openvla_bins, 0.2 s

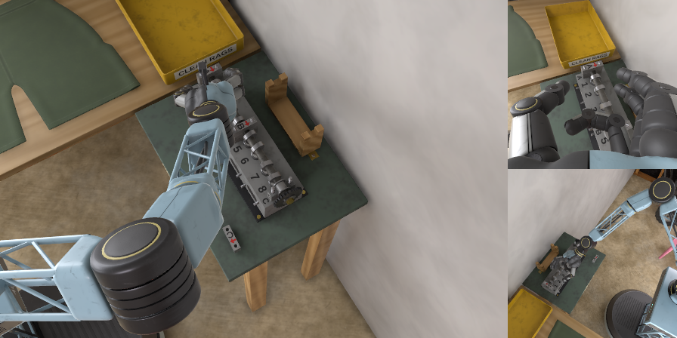R -106 -196 1399, -8 -42 90, 99 -14 2, 81, tips 0 -53 176, 30 50 178, 0 51 178, -30 -26 119. Base. Camera 2252, -1 -39 -92

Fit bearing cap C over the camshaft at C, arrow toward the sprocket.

132 159 128 129 139 154 135 128 128 128 128 128 128 128 128 128 128 128 128 128 128 128
